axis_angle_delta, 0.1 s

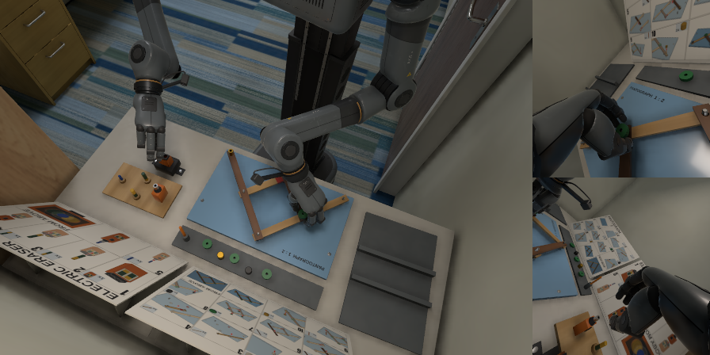R 532 -117 990, 46 11 -88, 58 72 39, 30, tips 17 23 123, 26 70 124, 6 70 124, -13 40 67. L 415 260 879, 0 0 -100, -18 -98 1, 29, tips 17 -24 123, 26 -70 125, 6 -70 125, -13 -40 66. Base. Camera 753 355 1696, -40 -25 -88, -57 82 3

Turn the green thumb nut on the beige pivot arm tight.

right position: 0.0 -0.1 0.0; gripper: 3.1; thumb: 0.0 0.0 0.0; index: 0.0 0.0 0.0; middle: 0.0 0.0 0.0; ring: 0.0 0.0 -0.1
left position: 0.0 -0.1 0.0; rotation: 0.53 0.70 -0.48 0.2; gripper: 2.7; thumb: 0.0 -0.2 0.0; index: 0.0 0.2 0.0; middle: 0.0 0.2 0.0; ring: 0.0 0.0 0.0
base: 0.0 0.0 0.0
